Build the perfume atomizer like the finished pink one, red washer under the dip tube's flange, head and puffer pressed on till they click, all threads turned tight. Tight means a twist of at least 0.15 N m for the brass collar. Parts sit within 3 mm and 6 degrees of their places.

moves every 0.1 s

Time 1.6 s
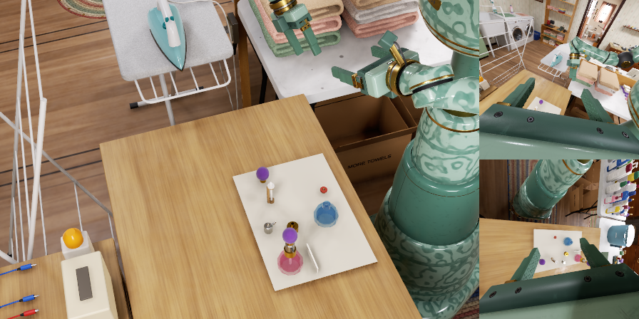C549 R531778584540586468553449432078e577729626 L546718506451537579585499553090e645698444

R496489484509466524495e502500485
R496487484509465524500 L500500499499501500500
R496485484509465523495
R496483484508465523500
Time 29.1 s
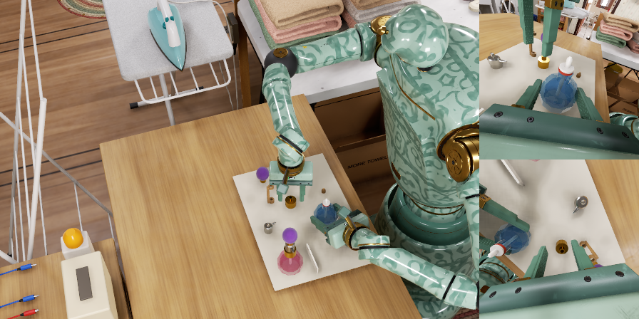C549 R517857526500600499400500506047e513800599 L538863519452538579586500551065e627841440

hold
hold
hold
R501494504500492500500e499494504
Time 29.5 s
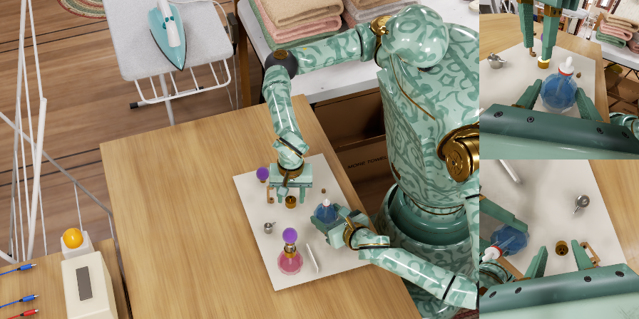C549 R517858526500600500400500505047e513800598 L538863519452538579586500551065e627841440

R501489508500482500500e498494508
R500490512500471500500e497500512
R500497514500465499500
R500507511500473500500
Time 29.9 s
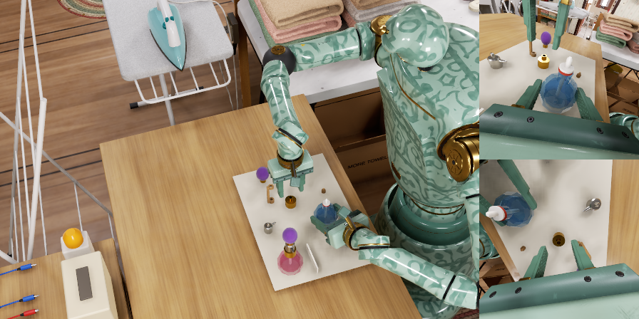C549 R516854531501600500407500463047e512800603 L538863519452538579586500551065e627841440

R501514506500485500500
R501512502500494500500
hold
hold
hold
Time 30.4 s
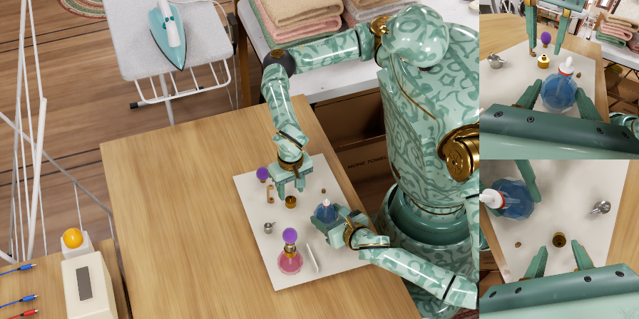C549 R517858532500600500411500455047e512805604 L538863519452538579586500551065e627841440

R500508500
R500515500
R501520500
R500520500
